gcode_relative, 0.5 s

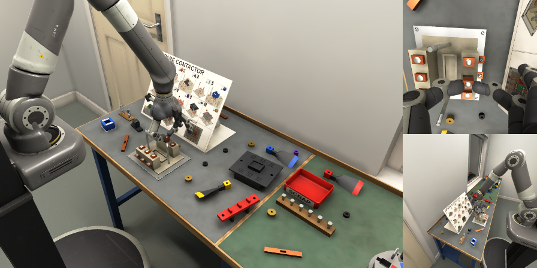R 466 -102 78, -1 3 -100, 100 -4 -1, 12, tips 0 -21 159, 30 95 176, 0 14 161, -30 94 176. Base. Camera -163 -877 831, 58 55 -60, 68 -74 -1

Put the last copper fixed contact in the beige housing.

G91 G1 X-0.4 Y-0.2 Z-9.1 A0.0 B0.0 C0.0 S0.0
